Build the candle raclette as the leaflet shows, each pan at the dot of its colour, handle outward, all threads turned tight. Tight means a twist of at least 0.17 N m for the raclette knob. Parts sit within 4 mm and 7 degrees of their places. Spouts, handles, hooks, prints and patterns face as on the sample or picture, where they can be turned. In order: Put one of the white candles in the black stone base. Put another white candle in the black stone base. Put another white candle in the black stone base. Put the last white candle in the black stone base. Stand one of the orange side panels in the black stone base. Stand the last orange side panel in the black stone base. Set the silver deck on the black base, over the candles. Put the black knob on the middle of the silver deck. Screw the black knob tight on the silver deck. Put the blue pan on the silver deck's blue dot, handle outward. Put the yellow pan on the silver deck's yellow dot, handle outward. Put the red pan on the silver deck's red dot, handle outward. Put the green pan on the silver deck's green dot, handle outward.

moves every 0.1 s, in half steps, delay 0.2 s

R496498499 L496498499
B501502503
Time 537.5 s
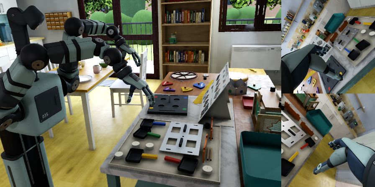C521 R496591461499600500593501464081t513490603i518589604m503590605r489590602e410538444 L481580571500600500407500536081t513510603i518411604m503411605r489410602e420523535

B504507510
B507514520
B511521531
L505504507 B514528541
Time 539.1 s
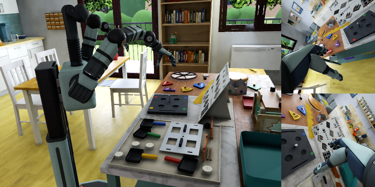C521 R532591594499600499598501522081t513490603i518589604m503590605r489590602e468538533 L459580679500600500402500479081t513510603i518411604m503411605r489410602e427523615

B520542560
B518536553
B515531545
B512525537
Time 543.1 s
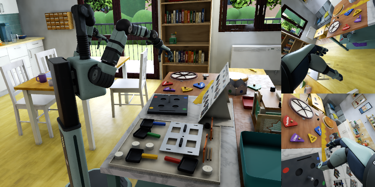C521 R537596648499600499592501540061t513503605i520577606m505578605r491534555e475530582 L420580728500600500414500448081t513510603i518411604m503411605r489410602e411523658

R547522400500514500500t499500500i500501500m500499500r500500501
R543524399500514500500t500496500i500501500r500500501
R537524398500514500500r500500501
R531522396500514500500
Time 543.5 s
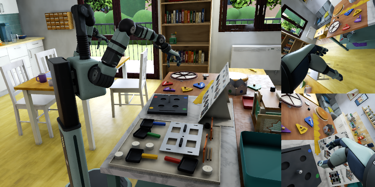C521 R549601627500600500595500530055t512508605i520575606m505575605r491534555e480530570 L420580728500600500414500448081t513510603i518411604m503411605r489410602e411523658

R526524395500516500500
R522524394498516500500
R516526393498516500500
R510526392500516500500
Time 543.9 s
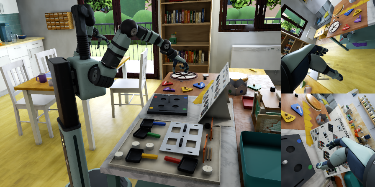C521 R555606608499600500598501521061t513502605i520576606m505576605r491534556e483530557 L420580728500600500414500448081t513510603i518411604m503411605r489410602e411523658

R506528393500514500500
R499528393500514500500
R493528394500516500500
R487528395500516500500
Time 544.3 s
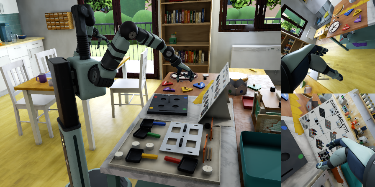C521 R559612584499600500600501509062t513502605i520576606m505576605r491534556e483531544 L420580728500600500414500448081t513510603i518411604m503411605r489410602e411523658

R483528400498514500500e477494476
R480528407498514500500e470472526
R475524412500516500500e472470541
R469526411500516498500e481480531
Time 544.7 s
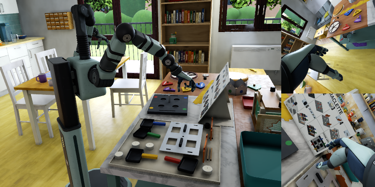C521 R557619561499600500600501498062t513502605i520576606m505576605r491534556e480532533 L420580728500600501414500448081t513510603i518411604m503411605r489410602e411523658

R462530403500516500500e488490516
R456534402500516500500e495496511
R452536403500516500500e505498515
R445536408500518500500e513502517
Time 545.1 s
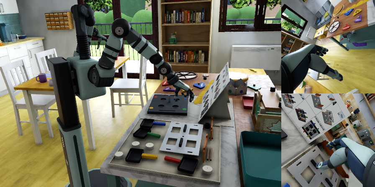C521 R549626539499600500599501484062t513502605i520576606m505576605r491534556e475527539 L420580728500600500414500448081t513510603i518411604m503411605r489410602e411523658

R440536413500518500500e519506515
R434538418500518500500e529512509
R430538421500518500500e534518502
R424540426500518502500e540524497
